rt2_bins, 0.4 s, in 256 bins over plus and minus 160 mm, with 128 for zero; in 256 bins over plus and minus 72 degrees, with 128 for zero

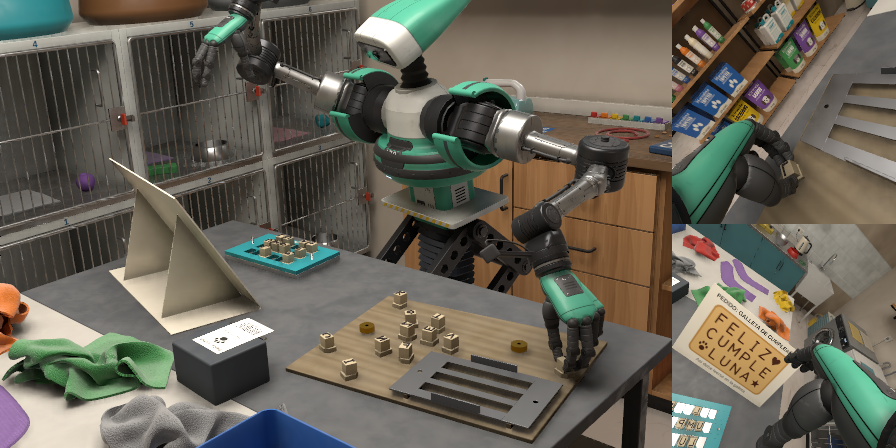R 479 -131 425, 0 0 -100, 100 0 0, 96, tips 15 -12 123, 21 106 124, 4 106 125, -13 107 122, -28 104 102. L 357 727 37, 0 0 -100, -21 -98 0, 18, tips 15 -30 125, 24 -62 125, 6 -63 126, -10 -40 66, -21 -40 59. Base. Camera 1272 1498 667, -52 -80 -32, -83 56 -6

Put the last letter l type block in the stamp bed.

0 128 128 128 128 128 128 0 128 128 128 128 128 128 128 128 128 128 128 128 128 128 128 128 128 132 128 128 128 254 129 117 124 127 133 127 128 133 126 128 128 125 129 128 126 128 128 128
